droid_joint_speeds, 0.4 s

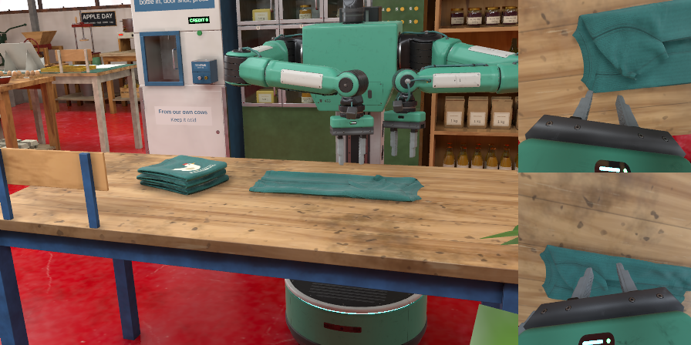R joints 90 5 -95 81 -92 84 56, 593 87 114, 5 0 -100, 34 -94 2, 44. L joints 78 56 -86 134 74 -89 61, 428 212 97, 11 0 -99, -30 -95 -4, 44. Torso joints 597. Base. Camera 2070 340 532, -90 -32 -29, -32 95 -5

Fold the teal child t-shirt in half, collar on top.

[-0.08, -0.39, 0.01, -0.48, 0.05, 0.03, 0.36, 0.60, -0.11, 0.05, -0.01, -0.02, -0.11, 0.06, 0.28, 0.60, 0.000, 0.000, 0.000, 0.000]
